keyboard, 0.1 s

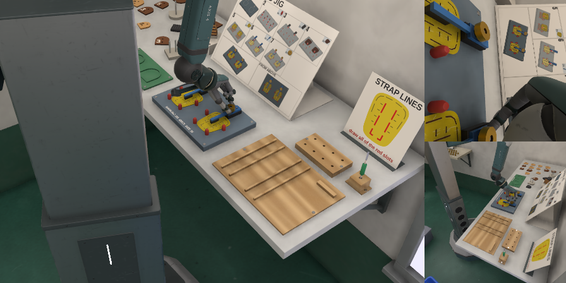R 69 952 1203, 47 87 -16, 32 0 95, 11, tips 15 28 125, 16 63 125, 6 44 73. Base. Camera 1823, 1 67 74, 100 -2 0

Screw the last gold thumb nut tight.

> d1 e1 j1 x11 thumb 1 1 1 middle 0 0 -2
